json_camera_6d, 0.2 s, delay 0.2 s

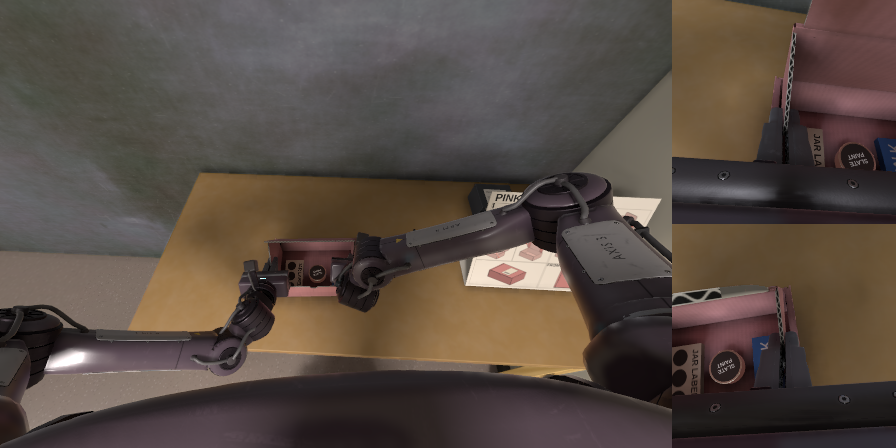R 45 91 734, 2 -17 98, 100 6 -1, 3. L -171 103 751, -1 -43 90, 100 -4 0, 3. Base. Camera 803, 0 -57 -82
{"right": {"position": [0.045, 0.091, 0.734], "rotation": [0.054, -0.983, -0.175, 0.998, 0.057, -0.011], "gripper": 0.003}, "left": {"position": [-0.171, 0.103, 0.751], "rotation": [-0.038, -0.900, -0.434, 0.999, -0.041, -0.003], "gripper": 0.003}, "base": [0.000, 0.000, 0.000]}

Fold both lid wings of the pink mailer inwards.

{"right": {"position": [0.045, 0.096, 0.736], "rotation": [0.042, -0.975, -0.217, 0.999, 0.045, -0.011], "gripper": 0.004}, "left": {"position": [-0.171, 0.109, 0.754], "rotation": [-0.026, -0.880, -0.475, 1.000, -0.028, -0.004], "gripper": 0.003}, "base": [0.000, 0.000, 0.000]}
